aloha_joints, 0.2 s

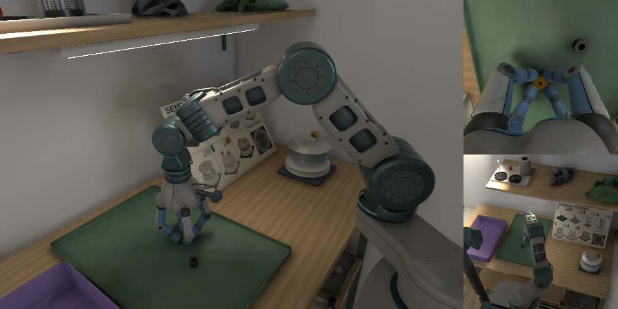R joints 39 -67 36 88 0 56 -28, 577 105 24, 0 0 -100, 55 83 0, 21, tips 0 -21 156, 20 0 156, 0 19 156, -20 0 156. Torso joints 593. Base. Camera 119 498 532, 55 -71 -45, -80 -60 -3
[0.681, -1.176, 0.628, 1.535, 0.000, 0.981, -0.488, 0.13, 0.000, -0.021, 0.156, 0.020, 0.000, 0.156, 0.000, 0.019, 0.156, -0.020, 0.000, 0.156, 0.593, 0.000, 0.000, 0.000]

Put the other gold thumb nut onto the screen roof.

[0.676, -1.164, 0.573, 1.525, 0.000, 1.045, -0.508, 0.04, 0.000, -0.004, 0.147, -0.007, 0.000, 0.139, 0.000, -0.009, 0.139, 0.007, 0.000, 0.140, 0.593, 0.000, 0.000, 0.000]
